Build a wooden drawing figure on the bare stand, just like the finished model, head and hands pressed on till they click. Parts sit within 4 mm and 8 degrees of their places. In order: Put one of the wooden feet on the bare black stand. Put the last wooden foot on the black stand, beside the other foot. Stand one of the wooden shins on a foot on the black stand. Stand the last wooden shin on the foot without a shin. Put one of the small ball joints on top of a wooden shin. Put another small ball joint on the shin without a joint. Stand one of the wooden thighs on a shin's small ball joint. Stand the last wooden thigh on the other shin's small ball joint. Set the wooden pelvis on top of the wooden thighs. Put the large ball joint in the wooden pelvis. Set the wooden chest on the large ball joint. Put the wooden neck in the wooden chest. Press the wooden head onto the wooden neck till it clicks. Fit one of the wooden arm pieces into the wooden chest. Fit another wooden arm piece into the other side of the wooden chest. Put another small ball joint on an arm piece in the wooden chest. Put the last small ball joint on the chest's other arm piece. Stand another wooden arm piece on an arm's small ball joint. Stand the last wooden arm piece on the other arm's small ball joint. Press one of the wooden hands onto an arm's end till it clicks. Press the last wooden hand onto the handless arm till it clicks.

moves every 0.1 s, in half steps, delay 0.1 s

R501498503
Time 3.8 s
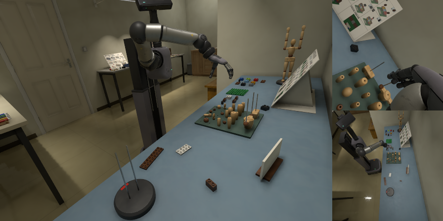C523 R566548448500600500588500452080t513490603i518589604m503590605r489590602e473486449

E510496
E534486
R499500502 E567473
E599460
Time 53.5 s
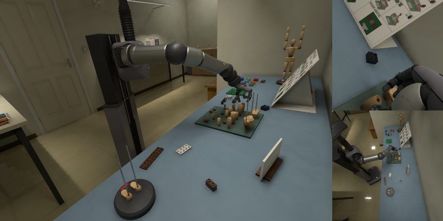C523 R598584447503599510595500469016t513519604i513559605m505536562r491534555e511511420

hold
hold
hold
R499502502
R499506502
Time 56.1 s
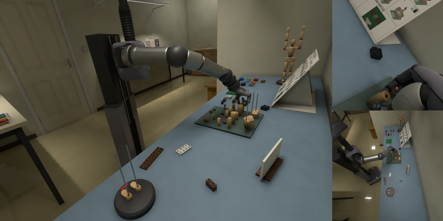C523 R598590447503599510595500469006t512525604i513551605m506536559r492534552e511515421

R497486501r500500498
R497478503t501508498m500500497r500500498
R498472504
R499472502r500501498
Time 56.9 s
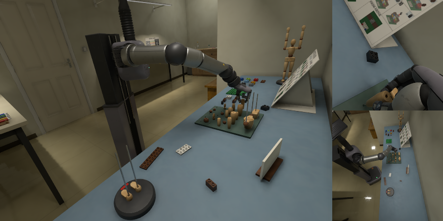C523 R598585447503599510595500469006t512525604i513551605m505537554r491535548e511512419

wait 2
R495492502
R490484502500502500500
R477472503500506500500
R462462502500508500500
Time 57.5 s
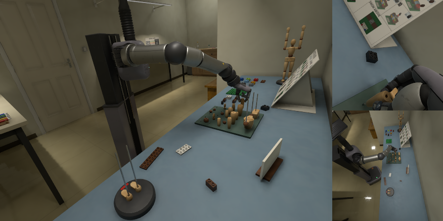C523 R595582447503599510594500467006t512525604i513551605m505537554r491536548e510510418

R440452492500514500500
R423446483500520500500e455456442
R409448468500528500500e445462435
R402452454500534500500
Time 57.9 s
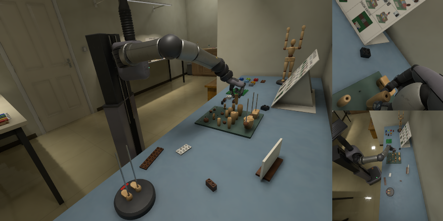C523 R584574444505599510590500457006t512525604i513551605m505537554r491536548e503503408

R401458441499538502500
R401462430501540503500
R399466425501542503500
R401468421501544503500
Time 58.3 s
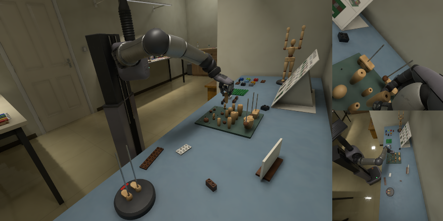C523 R564567430507599509575501434006t512525604i513551605m505537554r491536548e489498397

R401468421499544502500e411502447
R401468421499544502500
R401468421499544502500
R402470419501544503500
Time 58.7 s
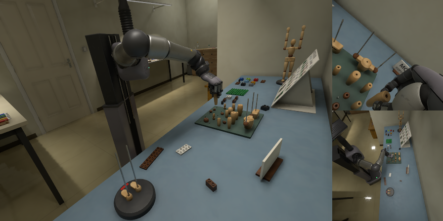C523 R548562417509599507557501418006t512525604i513551605m505537554r491536548e472498388

R402470419501544503500
R402468419501544503500
R402470419498544504500
R402472419498546504500
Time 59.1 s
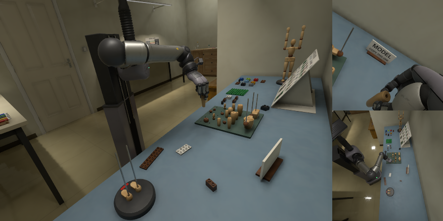C523 R531556402510599505533502405006t512525604i513551605m505537554r491536548e453504383

R405474417501548503500
R408474414501552503500
R410476410501556503500
R411478406499558502500
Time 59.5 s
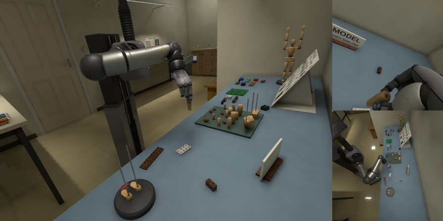C523 R514551386511599503502503400006t512525604i513551605m505537554r491536548e437513384

R412480404499560502500
R412480404501560503500
R412480404501562503500e457518514
R414480405501560503500e460492512
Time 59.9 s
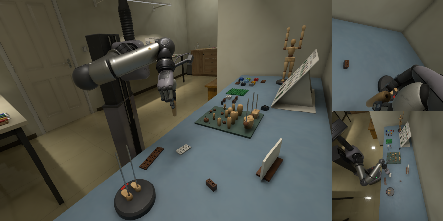C523 R497547367511599499461504408006t512525604i513551605m505537554r491536548e428520387

R412480404499560502500e461470510
R414478405499560502500e469460506
R415476403499560502500e476462505
R419476405500558500500e488466502
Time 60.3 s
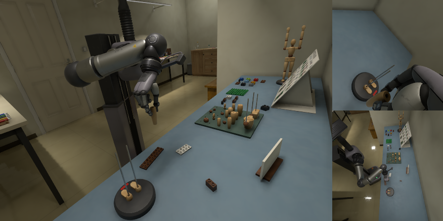C523 R481544349510599496430504429006t512525604i513551605m505537554r491536548e422514389

R424482412498550499500e496476500
R435488423498542499500
R450494438499530502500
R465498455499520502500
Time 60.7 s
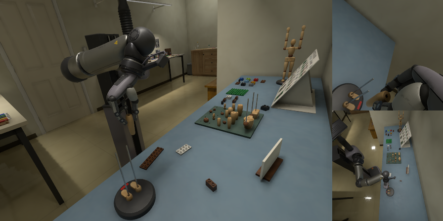C523 R471542336509599494416505447006t512525604i513551605m505537554r491536548e422511389

R479502472499512502500
R490504487
hold
R499500502498500499500
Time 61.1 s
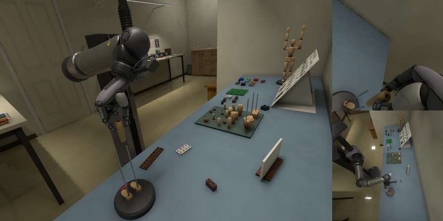C523 R468543332508599494413504451006t512525604i513551605m505537554r491536548e422511388

hold
hold
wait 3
R504498502
hold
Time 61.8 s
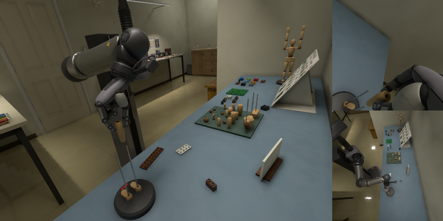C523 R468543332509599493413504451006t512525604i513551605m505537554r491536548e422511388

hold
hold
R503504503
R504510506
R504516506
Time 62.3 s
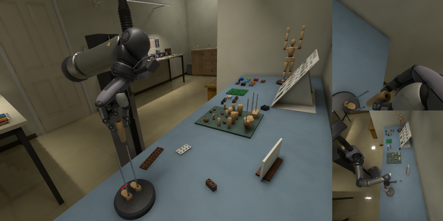C523 R468543333508599493413504451006t512525604i513551605m505537554r491536548e422511388

R504518506501500498500
R503516503
R501514503t502508498i501494499
R501510503
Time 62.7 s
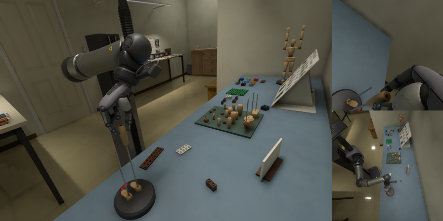C523 R469546333509599493413505451006t512525604i513551605m505537554r491536548e422512389

R501508503
hold
hold
hold
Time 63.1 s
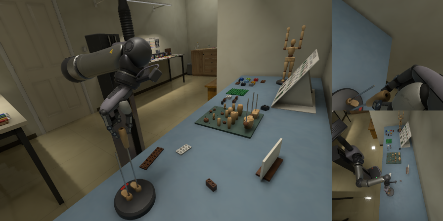C523 R469548333509599493413505451006t513526604i513552606m505537554r491536548e421512389

R502502501
R502508501
R501520503496500498500
R501534503494500498500
R500548504491500496500
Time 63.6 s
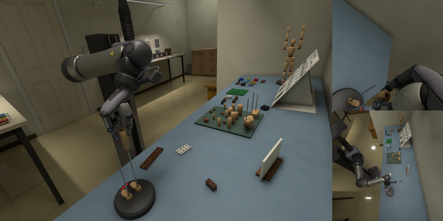C523 R469550333510599492413505451006t513526604i513552606m505537554r491536548e421512389

R500558504488500493500
R500562504486500492500
R500564504486500492500
R500568504488500493500
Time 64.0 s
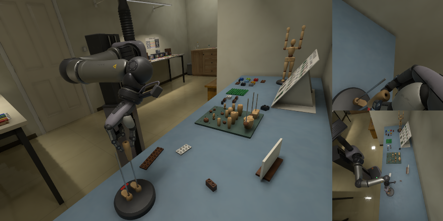C523 R469561333513598485413504451006t513526604i513552606m505537554r491536548e418513390

R501574503492500494500
R501578503495500496500
R501578503t500507498i501492497
R501570503498500499500
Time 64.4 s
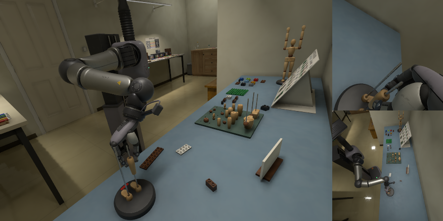C523 R469575333516597480413505451006t513526604i513552606m505537554r491536548e418513390

R501554503
R503534503
R501516503
R501506503
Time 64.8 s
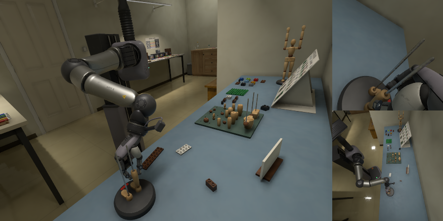C523 R469584333517596480413505451005t513526604i513552605m505537554r491536548e421514389

hold
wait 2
Rt500503499i501496499
Rt499500500i500499500
Rt500498500i500501500
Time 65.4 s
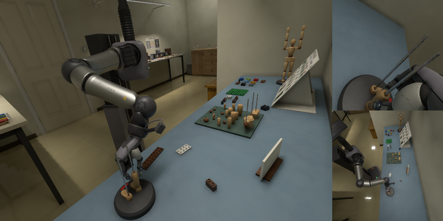C523 R469585333517596480413505451006t513526604i513552606m505537554r491536548e421514389

R502498501t500497500i499503500
Rt500496500i500504500
Rt500495500i500506500m500500502r500499502
Ri500504500m500498503r500499504
Rm500499506r500499505
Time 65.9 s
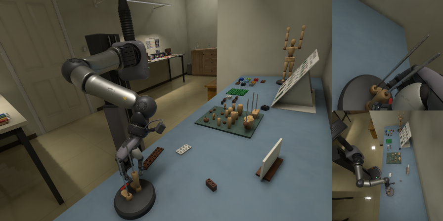C523 R469585333517596480413505451014t513521604i513558606m505537555r491535549e421514389

Rm500500506r500499505
hold
R501496503m500500502
R500492506m500500502r501500501
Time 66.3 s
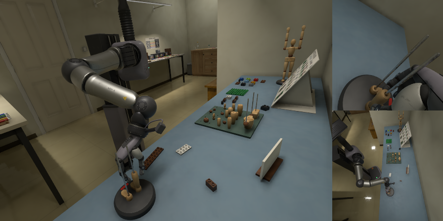C523 R469585333517596480413505451015t513520604i513559606m506537561r491534554e421514389

R497484512
R493474521500496500500
R497468533500490500500
R503464549501484503500
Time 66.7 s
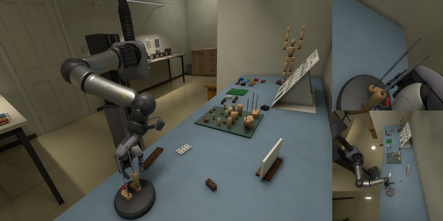C523 R468582336517596480414505450015t513520604i513559606m506536562r492534555e417513391

R522464561501476503500
R544468571503468503500
R567476574503462503500
R588482574502458505500
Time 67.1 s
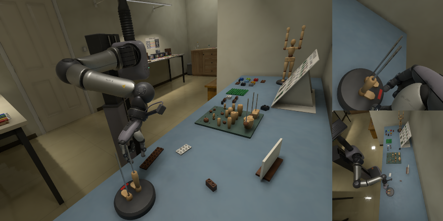C523 R473576347519597484423504436015t513520604i513559606m506536562r492534555e414513392

R602486571502456505500
R609488570502456505500
R611488571503456503500
R611486571503456503500
